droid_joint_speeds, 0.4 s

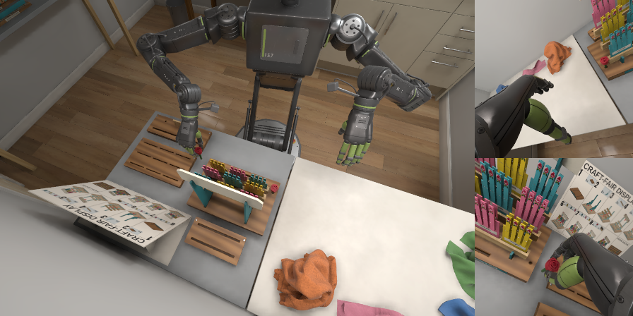R joints 70 66 -76 119 49 -66 72, 490 -253 131, 3 16 -99, 99 -17 0, 12, tips 15 28 124, 16 65 125, 6 45 62, -10 43 56, -22 41 50. L joints 52 56 -31 129 57 -102 50, 435 249 235, 0 0 -100, -100 0 0, 96, tips 15 12 123, 21 -106 124, 4 -106 125, -13 -107 122, -28 -104 102. Torso joints 416. Base. Camera 870 13 876, -45 -13 -88, -21 98 -3

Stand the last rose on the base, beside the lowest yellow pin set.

[-0.08, -0.33, -0.03, -0.23, -0.18, -0.02, 0.11, 1.00, 0.000, 0.000, 0.000, 0.000, 0.000, 0.000, 0.000, 0.000, 0.000, 0.000, 0.000, 0.000, 0.000, 0.000, 0.000, 0.00, 0.00, 0.00, 0.01, 0.00, 0.00, 0.00, 0.00, 0.000, 0.000, 0.000, 0.000, 0.000, 0.000, 0.000, 0.000, 0.000, 0.000, 0.000, 0.000, 0.000, 0.000, 0.000, 0.000, 0.000, 0.000, 0.000]
